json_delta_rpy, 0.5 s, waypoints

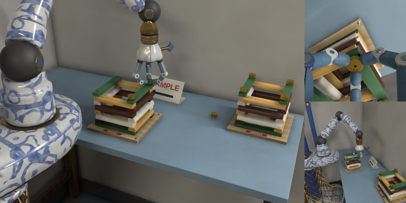R 467 -114 947, 0 0 -100, -73 -68 0, 19, tips 0 -17 132, 16 8 133, -15 9 132. Base. Camera -430 -826 1463, 70 55 -46, 61 -79 0

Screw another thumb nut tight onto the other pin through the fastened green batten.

{"arm": {"position": {"x": 0.6, "y": 0.9, "z": -0.2}, "rotation": {"roll": 0.0, "pitch": 0.2, "yaw": -38.2}, "grip": 0.03, "thumb": {"thumb_x": 0.0, "thumb_y": 7.9, "thumb_z": -5.4}, "index": {"index_x": -13.9, "index_y": -5.0, "index_z": -10.0}, "middle": {"middle_x": 12.2, "middle_y": -9.0, "middle_z": -9.4}}, "base": {"forward": 0.0, "left": -0.1, "turn_left": 0.0}}
